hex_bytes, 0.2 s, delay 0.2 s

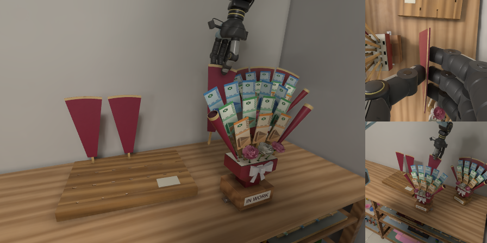R 159 57 790, -17 98 -10, -31 5 95, 0, tips 0 -11 175, 30 8 178, 0 8 178, -30 9 177. Base. Camera 490, 1 33 94, 100 -3 0

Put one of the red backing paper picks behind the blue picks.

6136F973F85486C80EFFF800800800800800800800800800800800800800800800
